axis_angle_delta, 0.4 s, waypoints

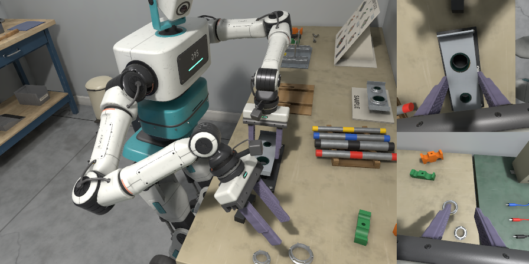R 539 -400 983, 63 -1 -78, -2 -100 0, 55. L 409 -74 908, 0 0 -100, -99 -12 0, 68. Base. Camera 637 -857 1584, -42 70 -58, 89 45 -10

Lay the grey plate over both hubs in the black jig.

right position: 0.0 0.0 0.0
left position: 0.0 0.0 -1.3; gripper: 8.0
base: 0.0 0.0 0.0
